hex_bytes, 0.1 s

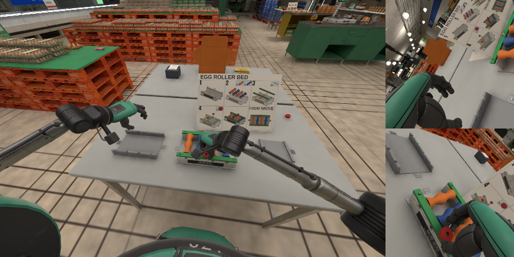R 54 457 297, -1 100 -1, -37 1 93, 20, tips 12 28 124, 23 63 126, 6 63 125, -10 43 56, -22 41 51. L -237 368 399, -2 91 42, -61 32 -72, 49, tips 15 -15 124, 24 -78 125, 6 -79 125, -10 -41 66, -21 -39 60. Base. Camera 540, -1 72 70, 100 1 0

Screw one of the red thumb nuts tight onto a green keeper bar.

7FC7FD801800803A97F278008008008008008008008008008008008008008008008008008008008008007DB800800800800800800800800800800800800800800800800800800
